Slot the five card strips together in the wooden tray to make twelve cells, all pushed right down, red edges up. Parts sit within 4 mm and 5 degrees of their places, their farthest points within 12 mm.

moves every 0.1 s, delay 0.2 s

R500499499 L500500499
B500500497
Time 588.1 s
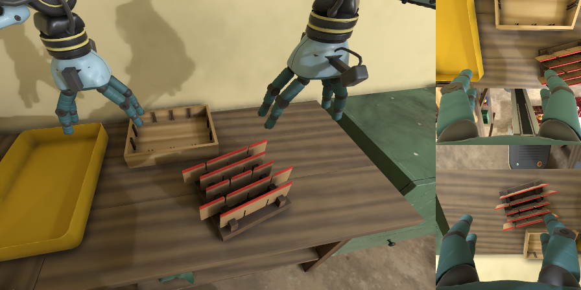C546 R540559327500600500402500481112t519434631i519566631m481566631r481434631e602517283 L445566331500600500598500519112t519566631i519434631m481434631r481566631e403524267 E489546

B500500490
B500500480
B499500470
B499501460
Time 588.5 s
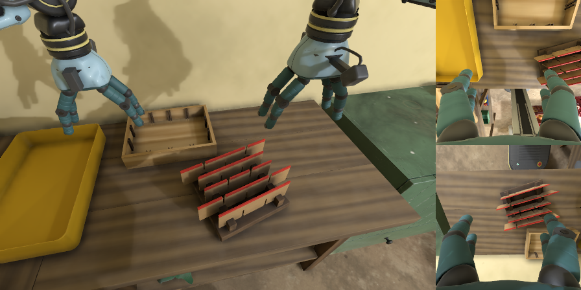C546 R540559327500600500402500481112t519434631i519566631m481566631r481434631e602517284 L445567331500600500598500519112t519566631i519434631m481434631r481566631e403524267 E489546

R501500498 B499501451
L500499498 B499501443
B498500436
B498501430
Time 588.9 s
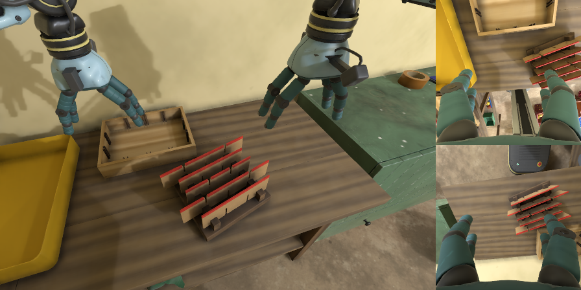C546 R540559327500600500402500481112t519434631i519566631m481566631r481434631e600517285 L445567331500600500598500519112t519566631i519434631m481434631r481566631e402524265 E489546

B498501425
B499501422
B499501420
B498501419
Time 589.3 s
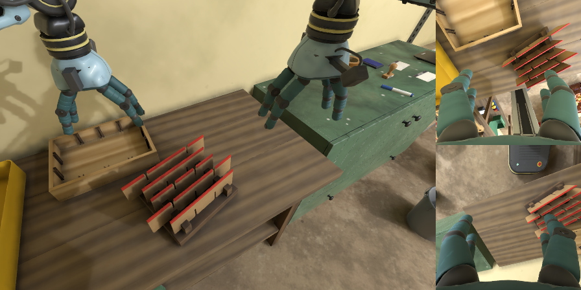C546 R540559327500600500402500481112t519434631i519566631m481566631r481434631e600518286 L445566330500600500598500519112t519566631i519434631m481434631r481566631e401524264 E489546

B498501418
B498501420
B498501424
B498501428
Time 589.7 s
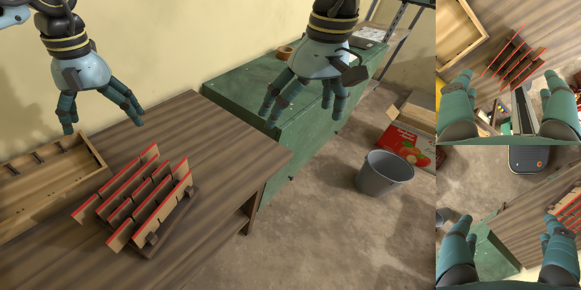C546 R540559327500600500402500481112t519434631i519566631m481566631r481434631e600518286 L445566330500600500598500519112t519566631i519434631m481434631r481566631e401524264 E489546

B499501433
B499500440
B499500448
B499500456
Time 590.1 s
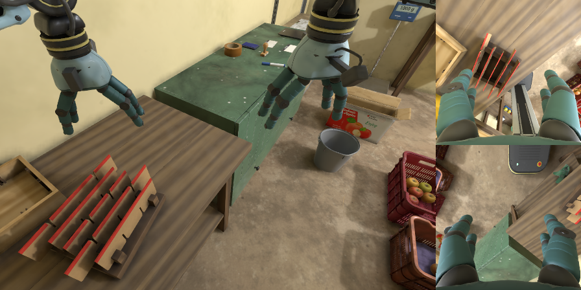C546 R540559327500600500402500481112t519434631i519566631m481566631r481434631e600518285 L445566331500600500598500519112t519566631i519434631m481434631r481566631e402524265 E489546

B499501465
B499501475
B500500485
hold
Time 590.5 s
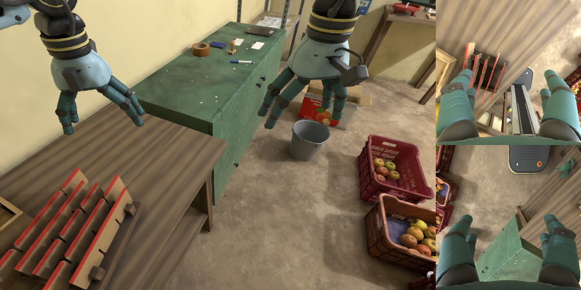C546 R540560327500600500402500481112t519434631i519566631m481566631r481434631e601518284 L445566330500600500598500519112t519566631i519434631m481434631r481566631e402524267 E489546

hold
hold
hold
hold
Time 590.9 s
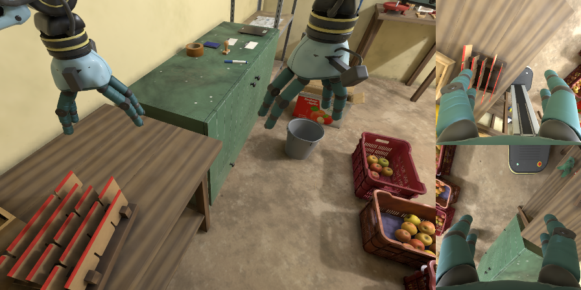C546 R540560327500600500402500481112t519434631i519566631m481566631r481434631e602518283 L445567331500600500598500519112t519566631i519434631m481434631r481566631e403524267 E489546

hold
hold
E504500
E521500
E550499
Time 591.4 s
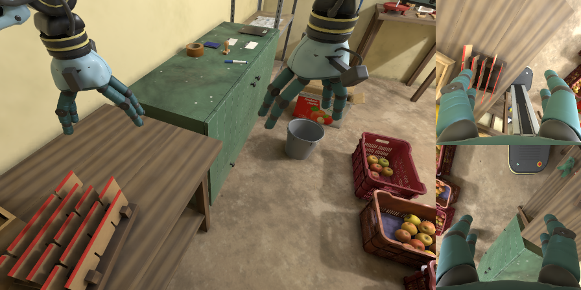C546 R540559327500600500402500481112t519434631i519566631m481566631r481434631e602518283 L445566331500600500598500519112t519566631i519434631m481434631r481566631e403524268 E489546

E584499
E614498
E634498
E641498
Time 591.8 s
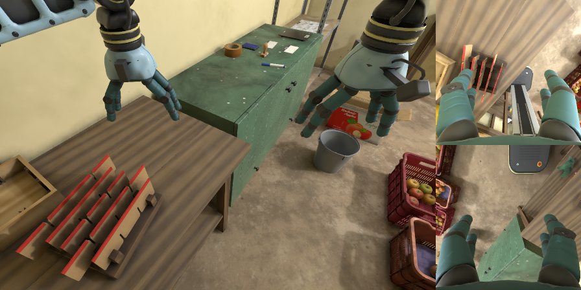C546 R562560316500600500400500504112t519434631i519566631m481566631r481434631e612518259 L470567341500600500600500496112t519566631i519434631m481434631r481566631e414524289 E502546

E635499
E616499
E585499
hold
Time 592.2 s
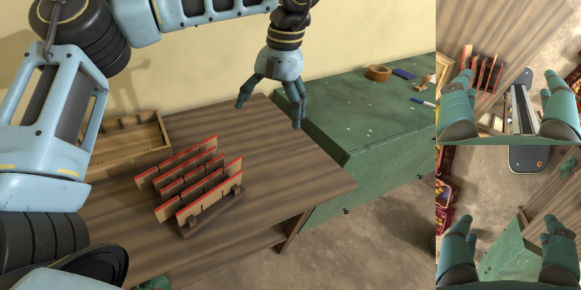C545 R601560268500600500419500558112t519434631i519566631m481566631r481434631e611518193 L538567340500600500581500442112t519566631i519434631m481434631r481566631e463524327 E536545

hold
hold
hold
hold
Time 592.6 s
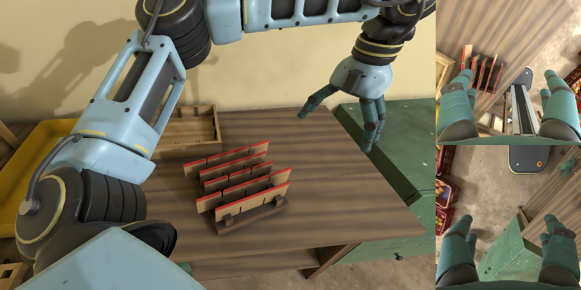C545 R607560245500600500434500575112t519434631i519566631m481566631r481434631e601518170 L562567329500600500566500425112t519566631i519434631m481434631r481566631e486524333 E549545

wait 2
L490502501500502500500t500492500i500508500m500508500r500492500
L480505503500503500500t500488500i500512500m500512500r500488500
L465511506500506500500t500488500i500512500m500512500r500488500
L453516508500508500500t500489500i500511500m500511500r500489500
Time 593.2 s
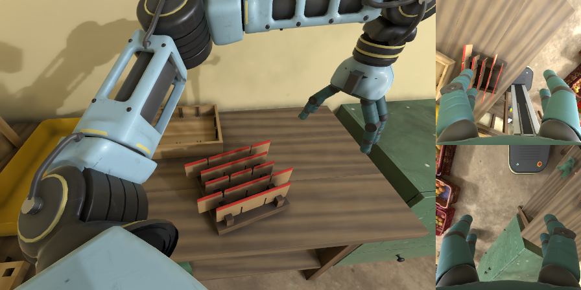C545 R607560244500600500434500575112t519434631i519566631m481566631r481434631e600518169 L561567329500600500565500424109t519562631i519437631m481437631r481563631e486524334 E549545

L444522509500510500500t500489500i500511500m500511500r500489500
L441527510500510500500t500489500i500511500m500511500r500489500
L441532509500511500500t500489500i500511500m500511500r500489500
L442537509500511501500t500489500i500511500m500511500r500489500
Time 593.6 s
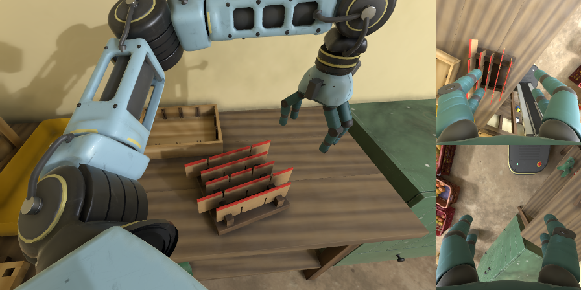C545 R607560244500600500434500575112t519434631i519566631m481566631r481434631e601518169 L547573332500600500558500419080t519547631i519451631m481451631r481549631e474528338 E549545

L446542508499511501500t500489500i500511500m500511500r500489500
L451547507499511501500t500488500i500511500m500511500r500489500
L459551506499511501500t500489500i500512500m500512500r500488500
L468553504500511501500t500494500i500511500m500511500r500489500e469522495
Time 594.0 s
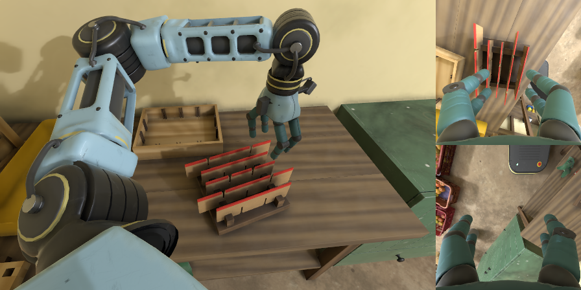C545 R607560245500600500434500575112t519434631i519566631m481566631r481434631e601518169 L530584335501600500548500412055t519534631i519463632m481463632r481537631e455536340 E549545

L479547502500509500500t500496500i500506500m500506500r500494500
L488538500t500497499i500504499m500504499r500496499
L494524499500503500500t500492498i500510497m500510497r500490497
Lt500499500i500502500m500502500r500498500
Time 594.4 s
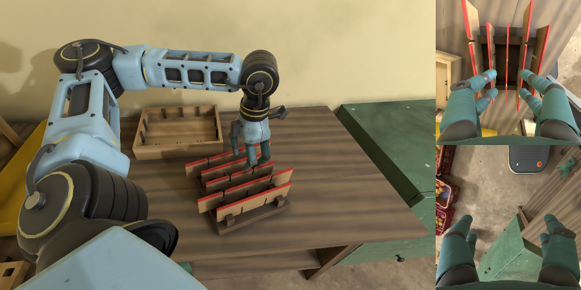C545 R607560245500600500434500575112t519434631i519566631m481566631r481434631e601518169 L520600336500600500538500408036t519526631i519474632m481474632r481526632e444544339 E549545

hold
Li500497501m500497501r500503501
hold
hold
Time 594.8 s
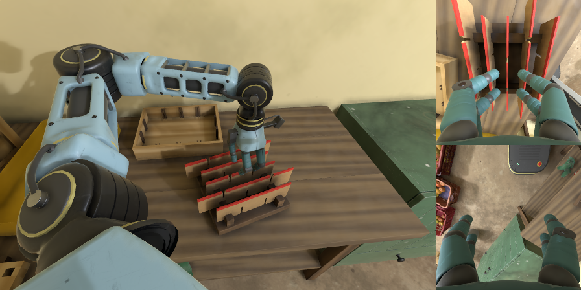C545 R607560245500600500434500575112t519434631i519566631m481566631r481434631e601518169 L519605336500600500537500407031t519524631i519477631m481477631r481523631e442546338 E549545

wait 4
L499505499t500495500i500505500m500505500r500495500
L498512500
L498519500t500494500i500505500m500505500r500495500
L498522500t500494500i500505500m500505500r500495500
L498521499t500494500i500505500m500505500r500495500
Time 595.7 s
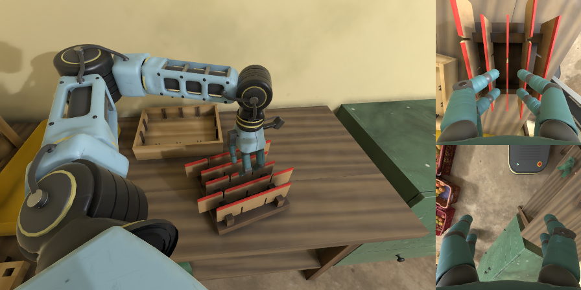C545 R607560245500600500434500575112t519434631i519566631m481566631r481434631e601518169 L519606336500600500537500407026t519521631i519479631m481479631r481521631e442546338 E549545

L498519499t500494500i500505500m500505500r500495500
L499514499t500494500i500505500m500505500r500495500
L499510499t500494500i500505500m500505500r500495500
L500505499t500494500i500505500m500505500r500495500
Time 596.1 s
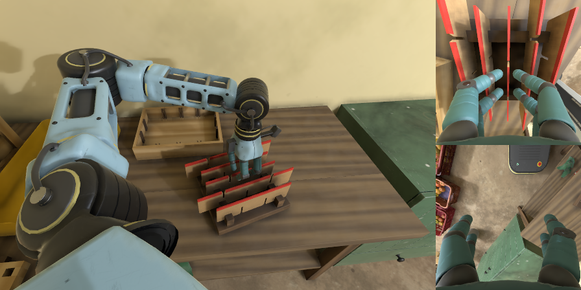C545 R607560245500600500434500575112t519434631i519566631m481566631r481434631e601518169 L518613336500600500537500407014t519514631i519484631m481484631r481516631e443548339 E549545

Lt500494500i500505500m500505500r500495500
Li500505500m500505500r500495500
L499498500t500499500i500505500m500505500r500495500
L499489500i500500499m500500499r500495500
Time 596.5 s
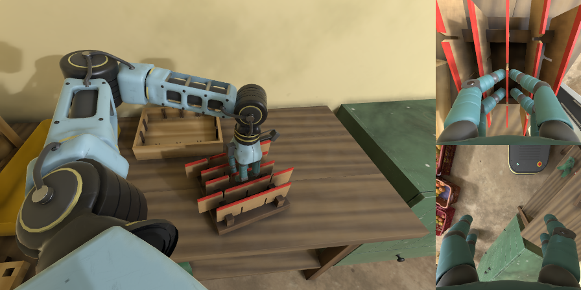C545 R607560245500600500434500575112t519434631i519566631m481566631r481434631e601518169 L519616336500600500537500407002t519507631i519489631m481489631r481511631e443549339 E549545

L499477500t500489495i500513494m500513494r500488494
L500460499t500480488i500526484m500526484r500476484
L499448500t500474484i500535475m500536475r500468476
L495448504501496500500t500476484i500535475r500470477
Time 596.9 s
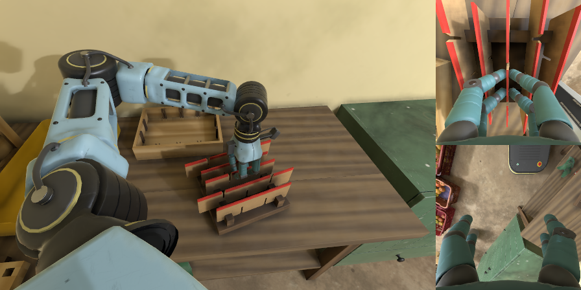C545 R607560245500600500434500575112t519434631i519566631m481566631r481434631e601518169 L518613337500600500537500407000t519506632i519491631m481491631r481506631e442548339 E549545

L489455511501491501500t500477485m500534476r500470478
L480469523500484501500
L470480535500479501500
L463490543500476500500
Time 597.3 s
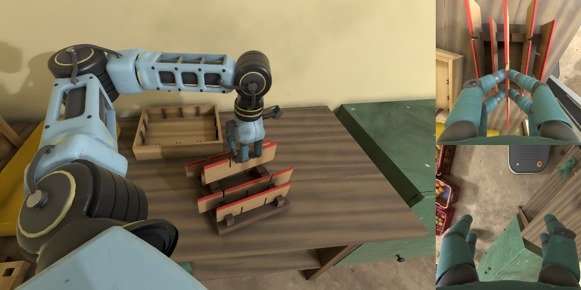C545 R607560245500600500434500575112t519434631i519566631m481566631r481434631e601518169 L517598338500600501540500408000t519504630i519492631m481492631r481505630e440546338 E549545

L459495547501475500500
L458498549501474501500
L458500549501474501500
L458500549501473501500
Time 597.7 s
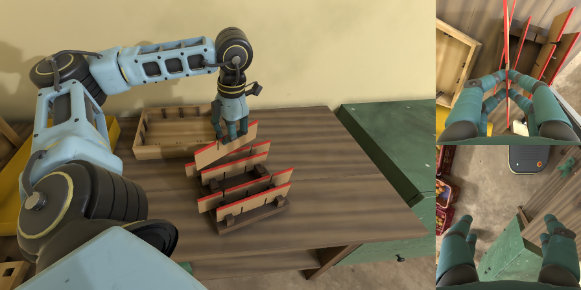C545 R607560245500600500434500575112t519434631i519566631m481566631r481434631e601518169 L507593350500600500560500420000t519504630i519492631m481492631r481505630e433549334 E549545

L458500549501473501500
L458500549501473501500
L458500549501474501500
L458500549501474502500
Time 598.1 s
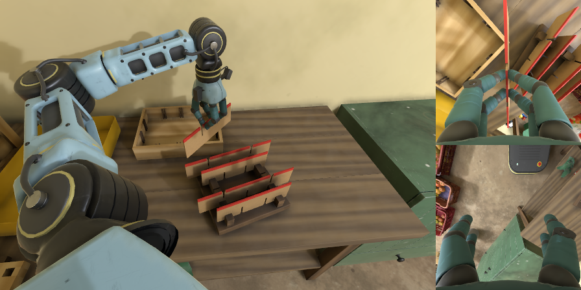C545 R608560245500600500434500575112t519434631i519566631m481566631r481434631e601518169 L495593366500600500581500441000t519504630i519492631m481492631r481505630e428552331 E549545

L458500549501474501500
L458502549501473502500
L459506548501473501500
L462515545501474501500
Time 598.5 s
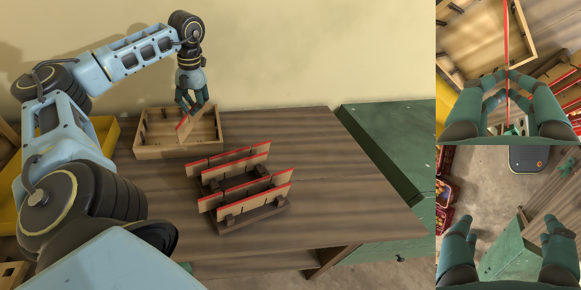C545 R608560245500600500434500575112t519434631i519566631m481566631r481434631e601518169 L481593382499600500594501466000t519504630i519492631m481492631r481505630e427552330 E549545

L466525540502475501500
L475532529502479502500
L484533517502483502500e507500504
L492524507e504499502
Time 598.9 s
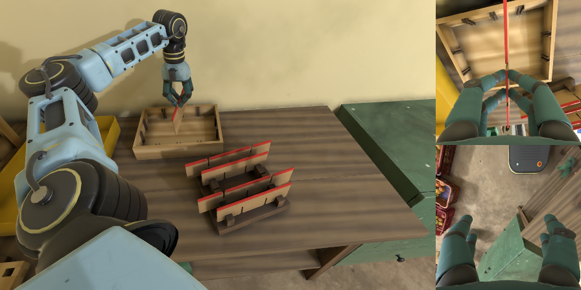C545 R608560245500600500434500575112t519434631i519566631m481566631r481434631e601518169 L469597396499600499600501494000t519504630i519492631m481492631r481505630e430551332 E549545

L497513502
L499505500501498500500
hold
hold
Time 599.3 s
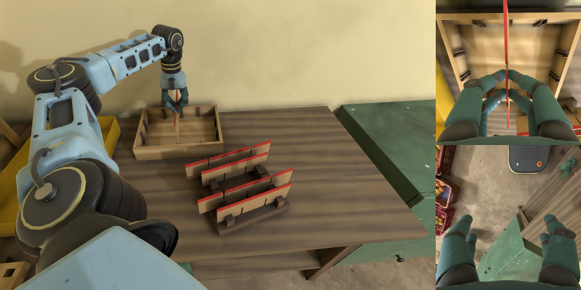C545 R608560245500600500434500575112t519434631i519566631m481566631r481434631e601518169 L465606401498600499600502509000t519504630i519492631m481492631r481505630e431552333 E549545

hold
L501503498500501501500
L502507498500502502500
L502512498t500478486i500535474
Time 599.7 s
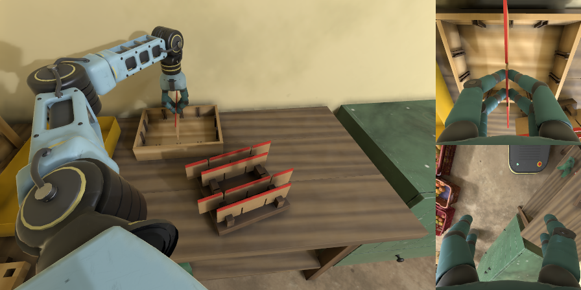C545 R608560245500600500434500575112t519434631i519566631m481566631r481434631e601518169 L465607401498600500600502510000t519504630i519492631m481492631r481505630e431552333 E549545

L501515498
L500519498500501500500
L500522498
L500524499
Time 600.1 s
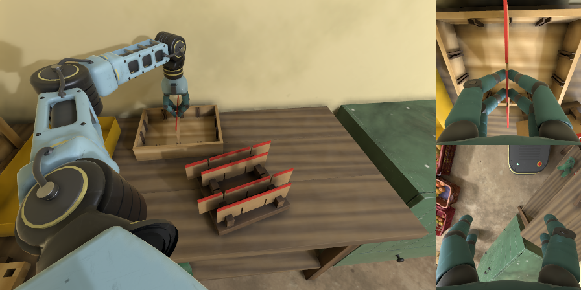C545 R608560245500600500434500575112t519434631i519566631m481566631r481434631e601518169 L466611401496600500600504508000t519504630i519492631m481492631r481505630e432552333 E549545

L500524499
L500522499
L500519498
L500515498
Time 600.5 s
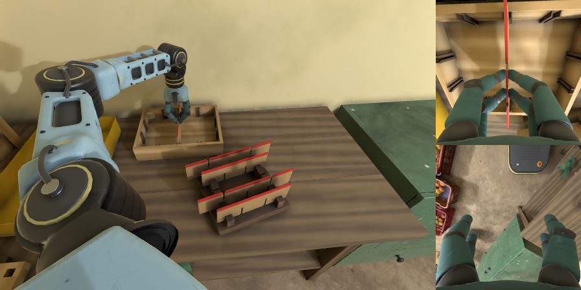C545 R608560245500600500434500575112t519434631i519566631m481566631r481434631e601518169 L466619401496600499600504507000t519504630i519492631m481492631r481505630e433553334 E549545

L499510498
L499505499
L499504499
hold
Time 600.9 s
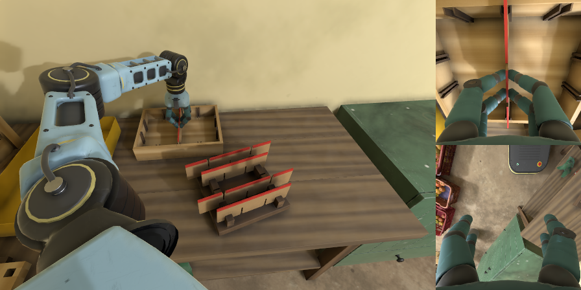C545 R608560245500600500434500575112t519434631i519566631m481566631r481434631e601518169 L466623401496600500600504507000t519504630i519492631m481492631r481505630e433554335 E549545

hold
L499502499t500488494i500519490m500519490r500484491
L499498499t500501500i500501500m500501500r500501500
L499489499t500502500i500498500m500498500r500502500
L500478498500501500500t500504500i500496500m500496500r500504500
L504463493500506500500t500511500i500490500m500489500r500510500
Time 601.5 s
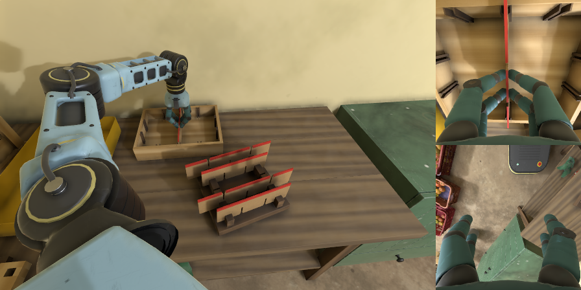C545 R608561245500600500434500575112t519434631i519566631m481566631r481434631e601518170 L466623401496600500600504507000t519506631i519491631m481491631r481507630e433554335 E549545

L510454486500512499500t500516499i500486499m500485499r500514500
L519456473500518499500t500512500i500491500m500491500r500511501
L527464461500522499500t500505500i500496500m500496500
L535476452500525500500
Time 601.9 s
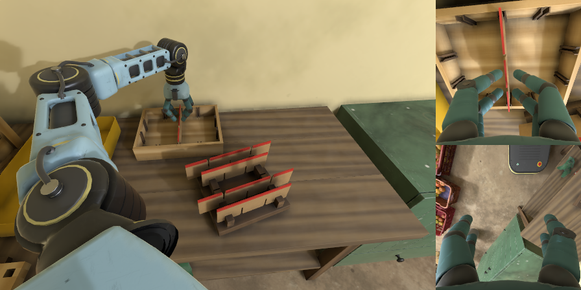C545 R608560244500600500434500575112t519434631i519566631m481566631r481434631e601518169 L468612399497600500600503500021t519518630i519481631m481481631r481517631e431553333 E549545

L539486447500525500500i500501500
L541493444499526500500
L541497443499525499500
L541499443498526499500
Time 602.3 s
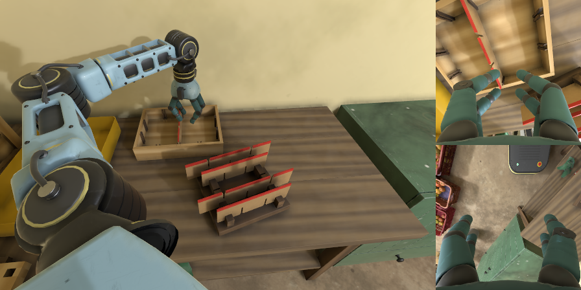C545 R608560245500600500434500575112t519434631i519566631m481566631r481434631e601518169 L479605385497600502597503474025t519520631i519479631m481479631r481520631e426553330 E549545

L541499443498525499500
L542500443498526499500
L542500443498526499500
L542500442499526499500
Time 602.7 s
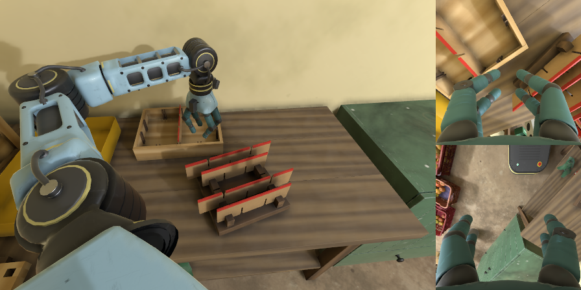C545 R608560245500600500434500575112t519434631i519566631m481566631r481434631e601518169 L492604368498600502586503449025t519520631i519479631m481479631r481520631e426553329 E549545

L541500442498525499500
Re500500500 L541500442498525499500e525491515
L541501443498525499500
L541503444499526499500
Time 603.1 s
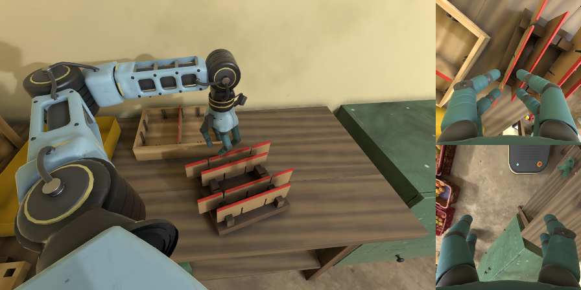C545 R608560245500600500434500575112t519434631i519566631m481566631r481434631e601518169 L505604350499600502568502427025t519520631i519479631m481479631r481520631e430552332 E549545

L538507446499525499500
L531513456499520499500
L522517467498515499500
L512514481
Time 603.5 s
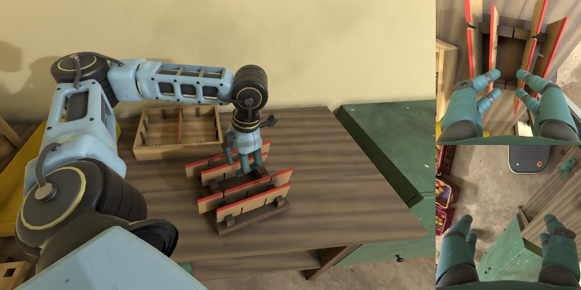C545 R607560245500600500434500575112t519434631i519566631m481566631r481434631e601518169 L518605333500600501546501411025t519520631i519479631m481479631r481520631e440549338 E549545

hold
hold
L500501498500501500500
hold
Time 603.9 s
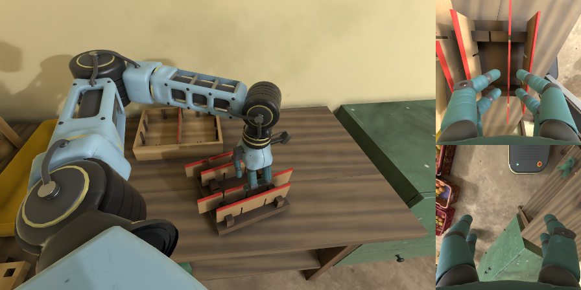C545 R607560245500600500434500575112t519434631i519566631m481566631r481434631e601518169 L522610327500600500537500407025t519520631i519479631m481479631r481520631e446549340 E549545

hold
L500507499t500496500i500504500m500505500r500495500
L500513500
L500518500t500496500i500504500r500495500
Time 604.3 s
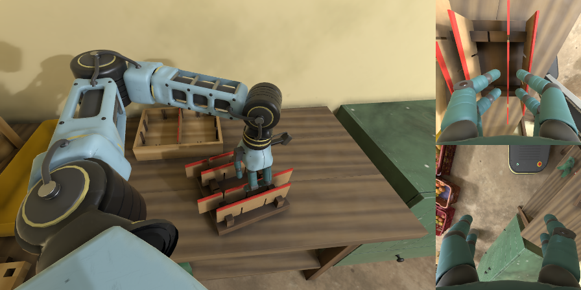C545 R607560245500600500434500575112t519434631i519566631m481566631r481434631e601518169 L522610327500600500536500407025t519520631i519479631m481479631r481520631e447549340 E549545

L499518499t500496500i500504500m500505500r500495500
L499514499t500496500i500504500m500505500r500495500
L499510499t500496500i500504500r500495500
Lt500496500i500504500m500505500r500495500
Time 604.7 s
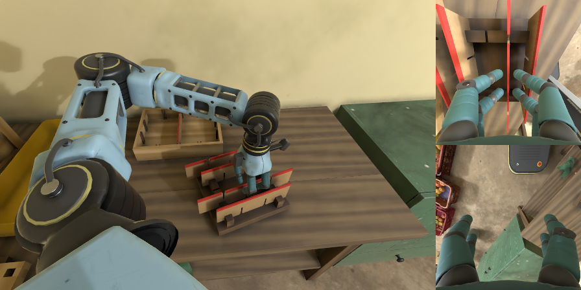C545 R607560245500600500434500575112t519434631i519566631m481566631r481434631e601518169 L522615327500600500536500407015t519515631i519484631m481485631r481515631e448550340 E549545

Lt500496500i500504500m500505500r500495500
Lt500496500i500504500m500505500r500495500
L500498499t500496500i500504500m500505500r500495500
L500488499t500496500i500504500m500502500r500498500
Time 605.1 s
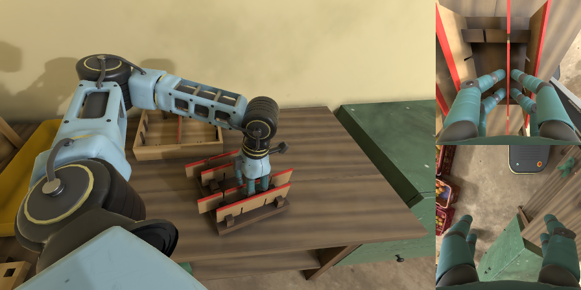C545 R607560245500600500434500575112t519434631i519566631m481566631r481434631e601518169 L522617327500600500536500407006t519510631i519488631m481490631r481509631e448551341 E549545

L500476499t500496500i500504500m500500499r500500499
L499459500t500497499i500506498m500508497r500492497
L498448500t500488494i500519490m500522489r500478488e498484498
L495448505500501500500t500480487i500531479m500533479r500467478
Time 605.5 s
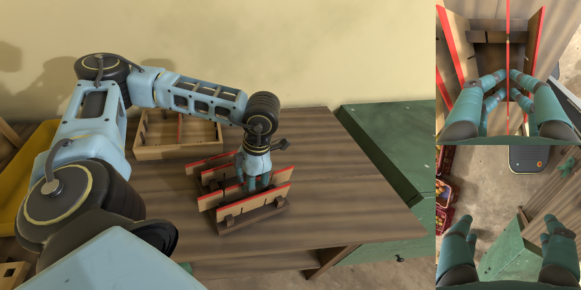C545 R607560245500600500434500575112t519434631i519566631m481566631r481434631e601518169 L522613327500600500536500407000t519507631i519491632m481491631r481508632e447550340 E549545

L490456513500502500500t500478485i500534475m500535475r500465474
L480469528500503500500t500479486i500533476r500465474
L469481543500504501500
L461490554501505501500i500532477
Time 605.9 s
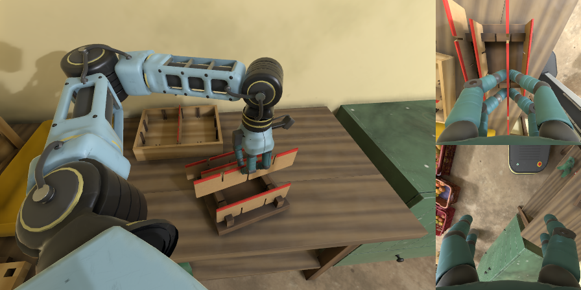C545 R607561245500600500434500575112t519434631i519566631m481566631r481434631e601518169 L521598330500600500535500406000t519505630i519493630m481493631r481506631e445547340 E549545

L457496560501506501500
L455498562501506501500
L455499562501506501500
L454500563501506501500
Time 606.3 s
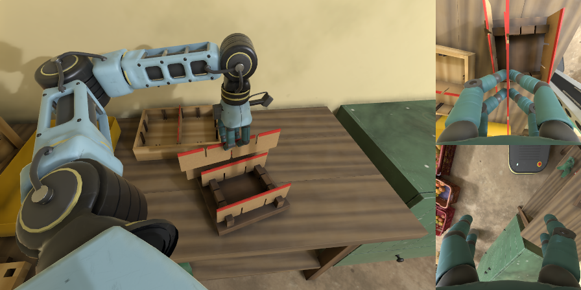C545 R607561245500600500434500575112t519434631i519566631m481566631r481434631e601518169 L509594346500600500530500405000t519505630i519493630m481493631r481506631e435549335 E549545

L454501563501506501500
L454501563502506501500
L455500563502506501500
L455500563502505500500
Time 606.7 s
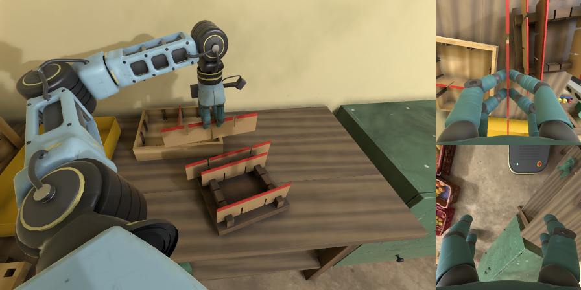C545 R608561245500600500434500575112t519434631i519566631m481566631r481434631e601518169 L495594366500600500524500403000t519505630i519493630m481493631r481506631e429552332 E549545

L455500563502505500500
L455500563502506501500
L455502562502506501500
L457509559502506501500
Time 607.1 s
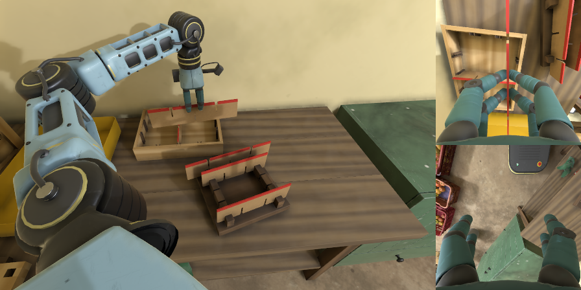C545 R608561245500600500434500575112t519434631i519566631m481566631r481434631e601518169 L481594387501600501518500402000t519505630i519493630m481493631r481506631e428552331 E549545

L460517554502505501500e527494513
L470524540502504501500
L480527526502503501500
L490520513
